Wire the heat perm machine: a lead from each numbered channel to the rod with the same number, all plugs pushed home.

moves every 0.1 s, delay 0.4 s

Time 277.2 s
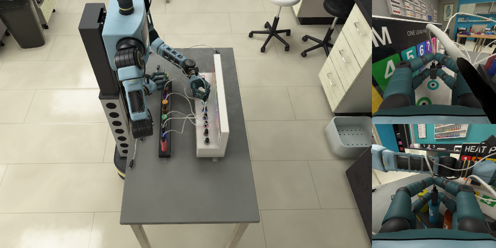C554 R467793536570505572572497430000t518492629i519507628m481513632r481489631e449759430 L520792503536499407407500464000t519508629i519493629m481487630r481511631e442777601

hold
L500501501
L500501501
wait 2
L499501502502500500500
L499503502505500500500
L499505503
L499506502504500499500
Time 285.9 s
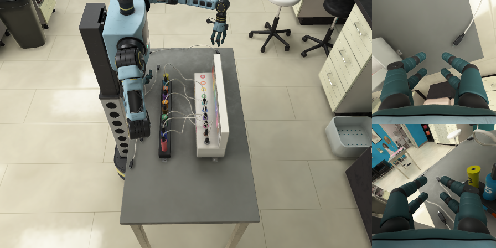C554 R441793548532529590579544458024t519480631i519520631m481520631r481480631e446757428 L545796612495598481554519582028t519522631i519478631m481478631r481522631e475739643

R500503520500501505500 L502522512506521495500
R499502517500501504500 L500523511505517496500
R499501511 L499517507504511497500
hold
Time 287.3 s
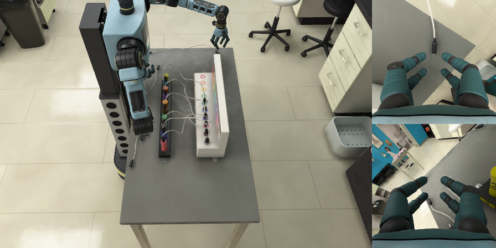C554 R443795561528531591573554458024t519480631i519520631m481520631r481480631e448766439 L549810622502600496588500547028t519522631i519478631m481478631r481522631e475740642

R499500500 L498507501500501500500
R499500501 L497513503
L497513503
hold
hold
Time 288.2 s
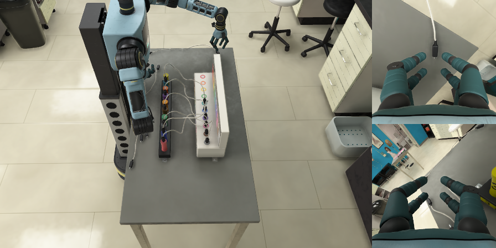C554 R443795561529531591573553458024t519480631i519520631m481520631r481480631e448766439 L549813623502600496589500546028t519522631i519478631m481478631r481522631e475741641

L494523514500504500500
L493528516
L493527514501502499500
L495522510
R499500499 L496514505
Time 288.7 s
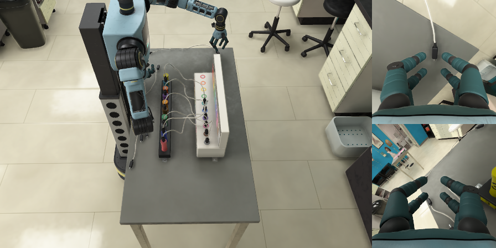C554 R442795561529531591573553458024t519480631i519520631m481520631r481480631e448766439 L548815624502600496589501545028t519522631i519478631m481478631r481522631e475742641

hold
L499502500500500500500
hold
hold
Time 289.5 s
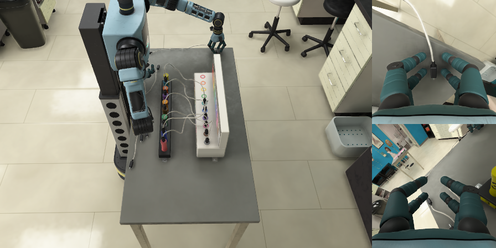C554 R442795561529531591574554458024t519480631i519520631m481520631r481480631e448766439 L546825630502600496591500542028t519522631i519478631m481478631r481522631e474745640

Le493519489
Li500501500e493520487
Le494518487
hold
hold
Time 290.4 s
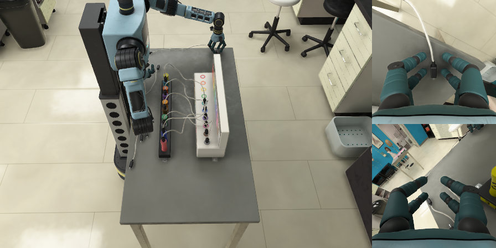C554 R442795561528531591574553458024t519480631i519520631m481520631r481480631e448766439 L546825630501600496591500542028t519522631i519478631m481478631r481522631e472752635

Lt500495500i500505500m500505500r500494500
hold
Lm500505500r500494500
Lt500495500i500505500m500505500r500494500
Li500505500m500505500r500494500
Lt500495500i500505500m500505500r500494500
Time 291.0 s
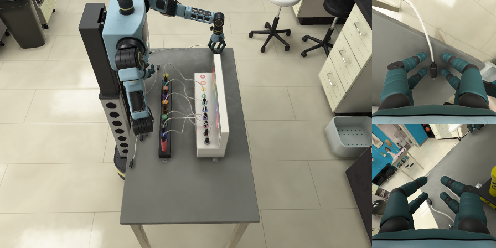C554 R442795561529531591574554458024t519480631i519520631m481520631r481480631e448766439 L546825630501600496591500542027t519521631i519478631m481478631r481522631e471752635

Lt500495500i500505500m500505500
Lt500495500i500505500m500500499r500499499
Li500505500m500500499
Lt500500499i500501500m500503499r500496499
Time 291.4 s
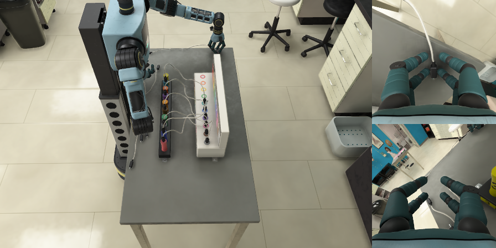C554 R442795561529531591574553458024t519480631i519520631m481520631r481480631e448766439 L546825630501600496591500542017t519516631i519482631m481484631r481514631e471752635

Lt500491496i500515494m500518493r500481492
Lt500483491i500527485m500531484r500469483
Lt500480489i500531480m500536478r500464477
Lt500484491i500525484m500532481r500468480
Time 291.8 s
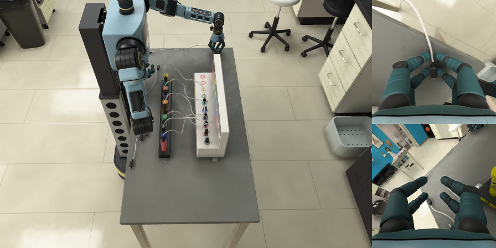C554 R442795561529531591574553458024t519480631i519520631m481520631r481480631e448766439 L546825630502600496591500542008t519510631i519486631m481484631r481514632e471752635

Lt500487493i500521488m500528485r500472484
hold
hold
Li500522487r500471484
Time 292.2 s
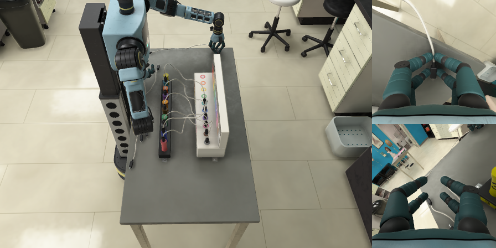C554 R442795561528531591574553458024t519480631i519520631m481520631r481480631e448766439 L546826630502600496591500542000t519507629i519491629m481487631r481511631e471752635

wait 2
L499496499
L497488499
L495477499
L492466499
L486462498497497498500
L480464495494493494500
L476469492490489491500
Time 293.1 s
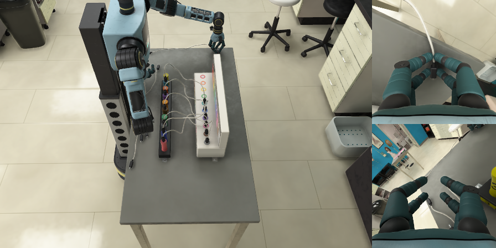C554 R443795561528531591573554458024t519480631i519520631m481520631r481480631e448766439 L546824630502600496591500542000t519507629i519491629m481487631r481512631e471752635

L474475490488486490500
L474480489487485489500
L474482489487485489500
L475483489486485488500e453484519
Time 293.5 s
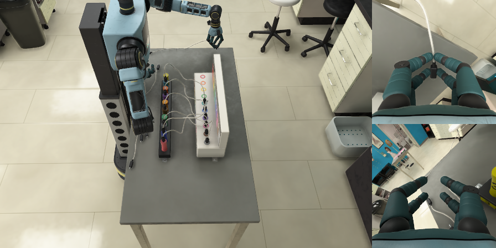C554 R442795561528531591574554458024t519480631i519520631m481520631r481480631e448766439 L542813629506600493589498546000t519507629i519491629m481487631r481512631e465750642

L475484488486485488500
L475484488486485488500
L475484487486485488500
L476484487487486488500
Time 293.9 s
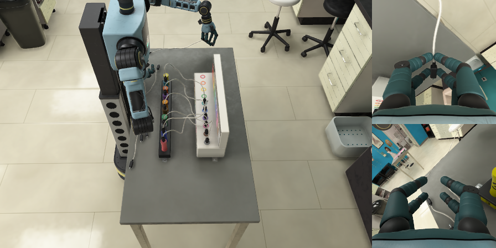C554 R442795561528531591574554458024t519480631i519520631m481520631r481480631e448766439 L534806625521596481579494561000t519507629i519491629m481487631r481512631e450746650

L476484487487486489500
L477486490488486489500i500522488
L479487492490487490500
L483490494492489492500
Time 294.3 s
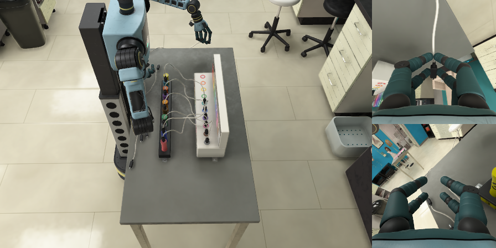C554 R442795561528531591574553458024t519480631i519520631m481520631r481480631e448766439 L526801622538588472567495574000t519507629i519491629m481487631r481512631e434740655

L487492494494492494500
L491495496495495496500
L495497497
hold
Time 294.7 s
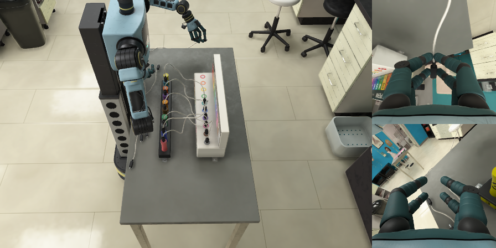C554 R442795561528531591574553458024t519480631i519520631m481520631r481480631e448766439 L519796618553579468554498584000t519507629i519491629m481487631r481512631e418741651

hold
hold
hold
hold
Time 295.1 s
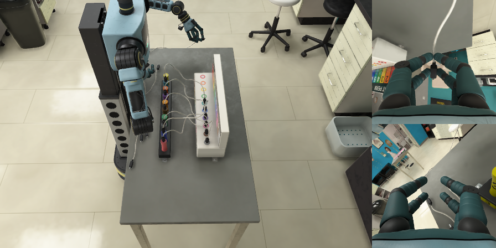C554 R442795561528531591574553458024t519480631i519520631m481520631r481480631e448766439 L517794617558574467549500587000t519507629i519491629m481487631r481512631e410743647

hold
L500500499
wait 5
L501499499 B499500500
L502500499 B497500499
L502500499 B496501499
L502499500 B496501499
L503499500500499500500 B496501499
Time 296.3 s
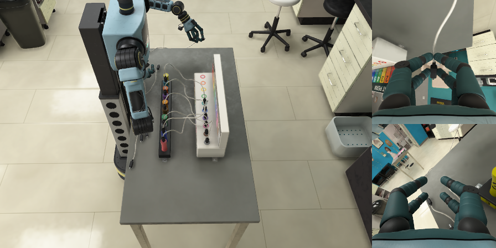C554 R442795561529531591574553458024t519480631i519520631m481520631r481480631e448766439 L517794617558574467549500587000t519507629i519491629m481487631r481512631e410743647

L505499500 B495501498
L506499499 B494501498
L506499499 B494501498
L507499499 B493501498
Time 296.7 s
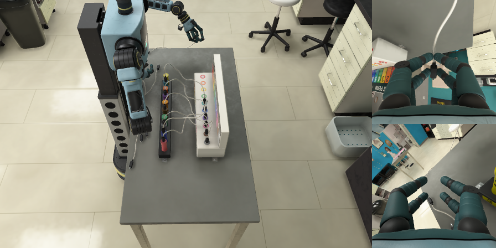C554 R441795562529531590573553458024t519480631i519520631m481520631r481480631e446766439 L516794617558574467549500587000t519507629i519491629m481487631r481512631e410743647

L508499500500499499500r500472484 B492502497
L508500500 B491502497
L508500500 B491502497
L509499500500499500500 B490501497
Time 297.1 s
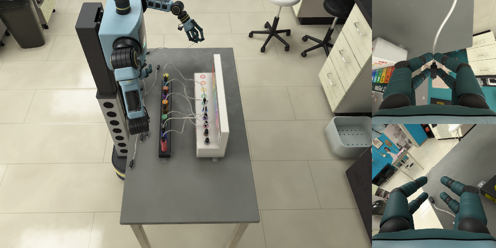C554 R439795562529531590573553458024t519480631i519520631m481520631r481480631e443766439 L517794617558574467549501587000t519507629i519491629m481487631r481512631e410744648

L511499500 B490502497
L511499500501499500500 B489502496
L512499500 B488502496
L512499500500499500500 B488502496
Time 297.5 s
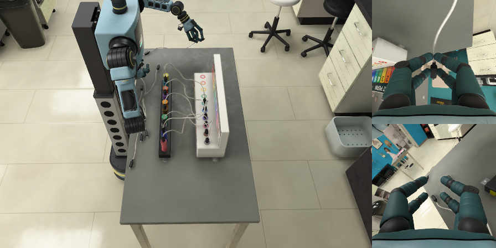C554 R435795563530531590573553457024t519480631i519520631m481520631r481480631e439766440 L516794617559574467549500587000t519507629i519491629m481487631r481512631e410744650

L512499500500499500500 B488502496
L513499500i500521488 B487502496
L514499500500499500500 B486503496
L514499500500498500500 B486503496
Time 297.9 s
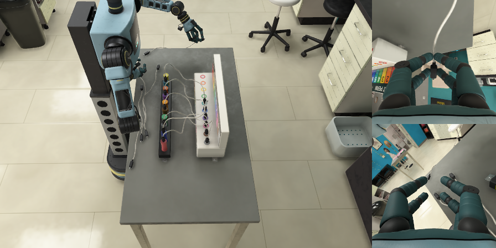C554 R430795563531531590572553456024t519480631i519520631m481520631r481480631e433766440 L516794617558574467549500587000t519507629i519491629m481487631r481512631e410745652

L514499501 B485503495
L515499501r500471484 B485503495
L515499500 B485503495
L515499500500499500500 B484502495
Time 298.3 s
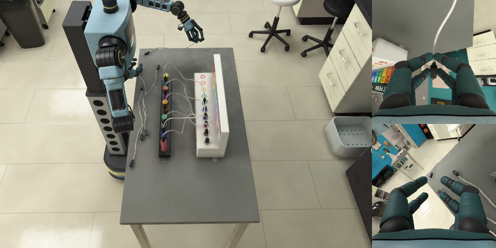C554 R425795564532531589572554455024t519480631i519520631m481520631r481480631e426766441 L516794617558574467549500587000t519507629i519491629m481487631r481512631e411745653

L516499500500498500500 B484503495
L516499500 B484503495
L516499501500498499500 B484503495
L517500501 B483503494
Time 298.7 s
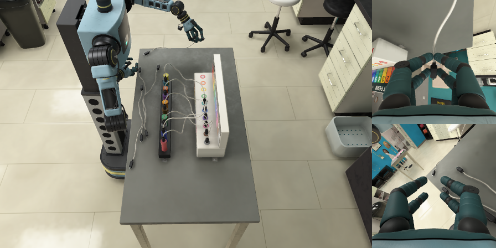C554 R419795565534531589571553454024t519480631i519520631m481520631r481480631e419766442 L516794617558574467549501587000t519507629i519491629m481487631r481512631e411746655

L517499500 B483503494
L517499500501498500500 B483503495
L517498500 B483503495
L517498500500498500500 B482503494
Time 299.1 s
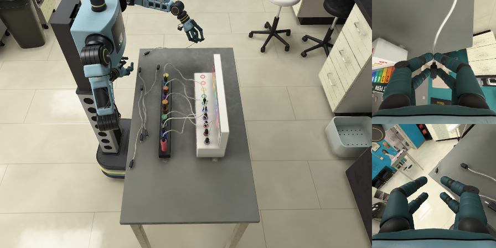C554 R412795566535531588570553453024t519480631i519520631m481520631r481480631e410766444 L516794617558574467549501587000t519507629i519491629m481487631r481512631e411748655

L518499501 B482503494
L517499501500498500500 B483504495
L517499501 B483504495
L518499501 B483503494
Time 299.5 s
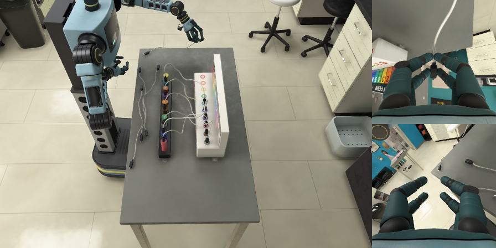C554 R405795568536531588570553452024t519480631i519520631m481520631r481480631e401766445 L516794617558574467549500587000t519507629i519491629m481487631r481512631e410750655

L518499500500499499500 B483503494
L517498500500498499500 B483503494
L517499500 B482503495
L516499501500498500500 B483503495
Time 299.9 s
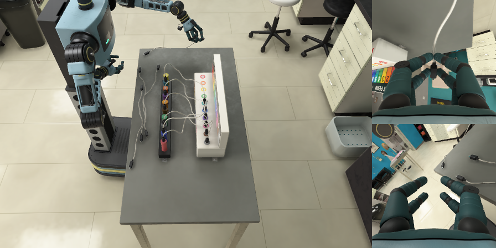C554 R398795569538531587569553451024t519480631i519520631m481520631r481480631e392766447 L516795617558575467549501587000t519507629i519491629m481487631r481512631e410751654

L516499501 B483503495
L517499501 B484503494
L517499500501499500500 B484503495
L516498500501498500500 B484503495
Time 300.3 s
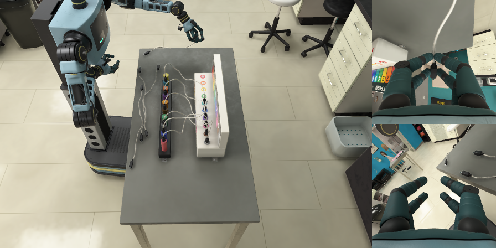C554 R392795571539531586568553450024t519480631i519520631m481520631r481480631e383766449 L516794617558574467549501587000t519507629i519491629m481487631r481512631e410753653

L516498500 B484503495
L514498500500498499500 B485503495
L515499501 B485503495
L515499500 B485503495
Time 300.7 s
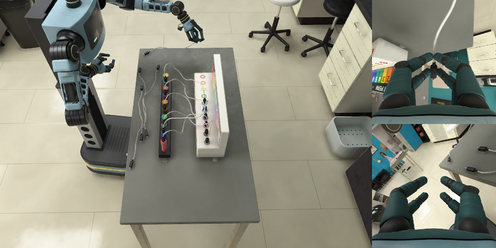C554 R385795573541531586567554449024t519480631i519520631m481520631r481480631e375766450 L516794617558574467550500587000t519507629i519491629m481487631r481512631e410753651

L514499500500499500500 B486503495
L513499500500498500500 B486502496
L513499500 B487502496
L513498500 B487502496
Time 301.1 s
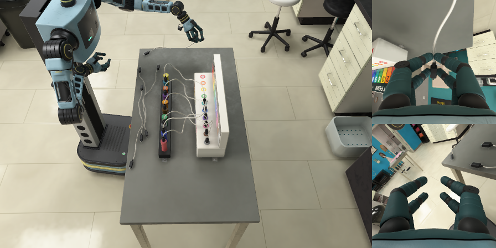C554 R379795574542531585566553448024t519480631i519520631m481520631r481480631e367766452 L516794617558574467549500587000t519507629i519491629m481487631r481512631e409754650

L512498500 B488503496
L512499500500499500500 B488502496
L511499500 B489502497
L510499500 B490502497
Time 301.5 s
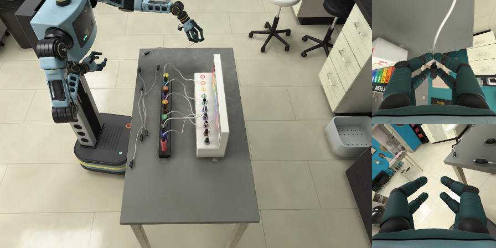C554 R374795576543531585566553447024t519480631i519520631m481520631r481480631e360766454 L516794617558574467549500587000t519507629i519491629m481487631r481512631e409753648

L509498500500499500500 B490502497
L509499500 B491502497
L508499500501499499500 B491501497
L508499500501499499500 B492501497
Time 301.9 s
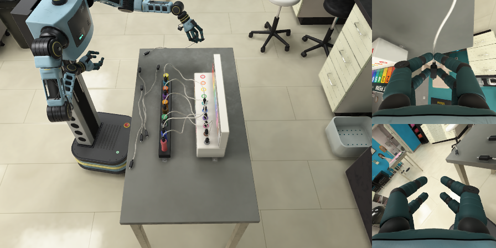C554 R369795577544531584565553446024t519480631i519520631m481520631r481480631e354766456 L516794617558574467549501587000t519507629i519491629m481487631r481512631e409753646

L507499500 B493501498
L506499500500499500500 B494502498
L506499500 B494501498
L505499500500499500500 B494501498
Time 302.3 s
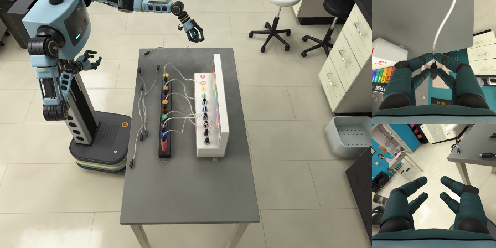C554 R366795578545531584564553445024t519480631i519520631m481520631r481480631e349766457 L516794617558574467550500587000t519507629i519491629m481487631r481512631e409752645

L503498500 B495501499
L502498499 B496501499
L502499499
L502499499 B498500499
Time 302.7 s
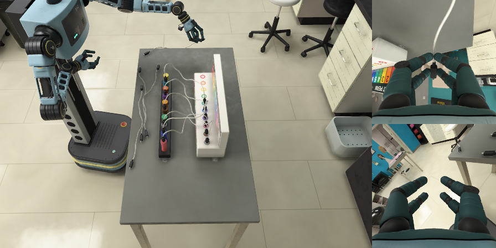C554 R363795579545531583564553445024t519480631i519520631m481520631r481480631e345766458 L517794617558574467549500587000t519507629i519491629m481487631r481512631e409751643

hold
L500499500
hold
L500499500500499500500 B500501500
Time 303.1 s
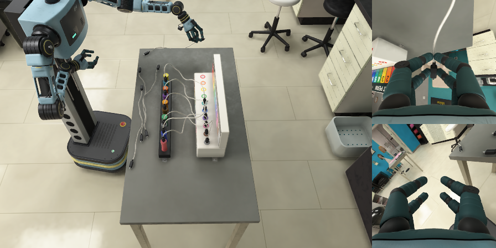C554 R362795580545531583564553445024t519480631i519520631m481520631r481480631e343766459 L517794617558574467549500587000t519507629i519491629m481487631r481512631e408751643

L499499498 B500502500
L499499497 B500503499
L498499496 B500504499
L498499495 B499505500
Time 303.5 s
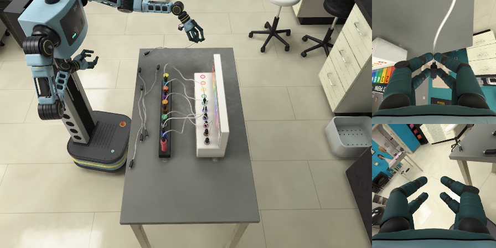C554 R361795580546531583564553445024t519480631i519520631m481520631r481480631e343766459 L517794617558574467549500587000t519507629i519491629m481487631r481512631e409750642

L497499494 B499505500
L497499493 B500506499
L497499492 B500507499
L498499491 B500508500
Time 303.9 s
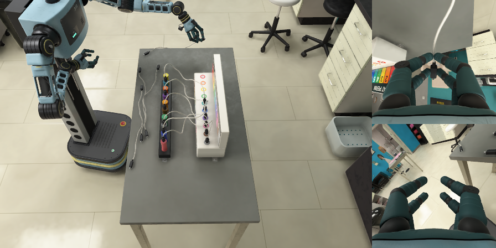C554 R362795581546531583564554445024t519480631i519520631m481520631r481480631e343766460 L517794617558574467549500587000t519507629i519491629m481487631r481512631e409750643

L497499490 B500509500
L496499490 B500510499
L496499489 B500510499
L496499487 B500510499
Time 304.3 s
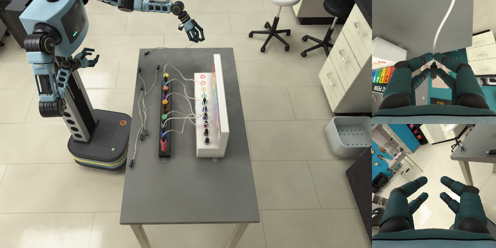C554 R362795584546531583564554445024t519480631i519520631m481520631r481480631e343766462 L517794617558574467549500587000t519507629i519491629m481487631r481512631e409751645

L496499486 B499511499
L496499485 B499513499
L495499485 B500513499
L496499485 B500513498
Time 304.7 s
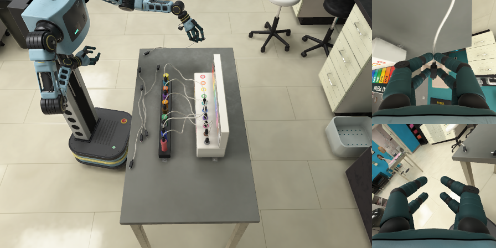C554 R363795588546531583564553444024t519480631i519520631m481520631r481480631e344766466 L517794618558574467549500587000t519507629i519491629m481487631r481512631e410752649

L496500484500499500500 B500514498
L495499483 B499515499
L495499483 B499515499
L495499483 B500515499
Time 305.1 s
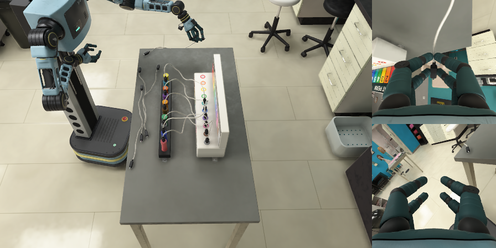C554 R364795593546531583564553444024t519480631i519520631m481520631r481480631e344766471 L517794618558574467549500587000t519507629i519491629m481487631r481512631e410753653

L495499482 B500516498
L495499481 B500517498
L495499481 B499517499
L494499481 B499517499
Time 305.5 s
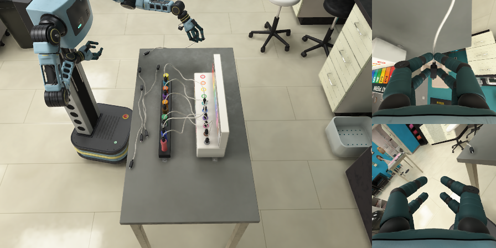C554 R365795599547531583563553444024t519480631i519520631m481520631r481480631e345766478 L517794618558574468549500587000t519507629i519491629m481487631r481512631e411754657

L494499480500499500500 B499517498
L494499480 B500517498
L495499480 B500517499
L496499479 B500517499
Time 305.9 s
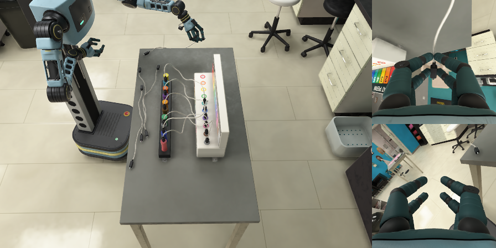C554 R366795606547531583563554444024t519480631i519520631m481520631r481480631e346766485 L517794618558574467549500587000t519507629i519491629m481487631r481512631e413755662

L495499479 B500518498
L494499480 B499518498
L494499480 B499518499
L494499480 B499517499
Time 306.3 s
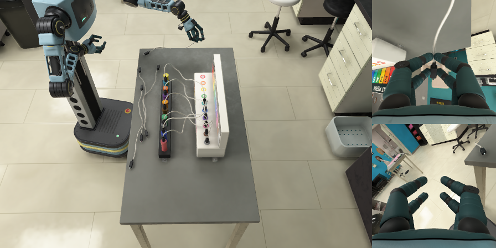C554 R368795613547531582563554443024t519480631i519520631m481520631r481480631e346766492 L517794618558575468549500587000t519507629i519491629m481487631r481512631e415756666

L495499480500499500500 B500517498
L495499480 B500517498
L495499480 B500517498
L495499481 B499516499
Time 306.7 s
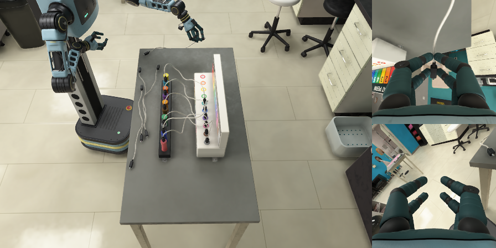C554 R369795621548531582563553443024t519480631i519520631m481520631r481480631e347766499 L517794618558574467549500587000t519507629i519491629m481487631r481512631e417757671

L495498481 B499516499
L495498482 B500516499
L495499482e499503487 B500516498
L496500483500499500500 B500515498
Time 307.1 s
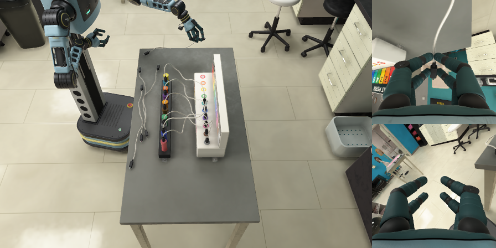C554 R371795628548531582562554443024t519480631i519520631m481520631r481480631e348766507 L517794618558575468549500587000t519507629i519491629m481487631r481512631e419757674

L495500484 B499514499
L495499484 B499514499
L495498484 B500514499
L495499485 B500513499
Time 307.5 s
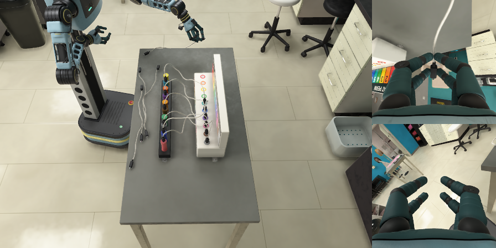C554 R372795634549531582562554443024t519480631i519520631m481520631r481480631e349766513 L517794618558575467549500587000t519507629i519491629m481487631r481512631e421758677

L496500486 B500512499
L496500486 B500511499
L496499487 B500511499
L496499488 B499510499
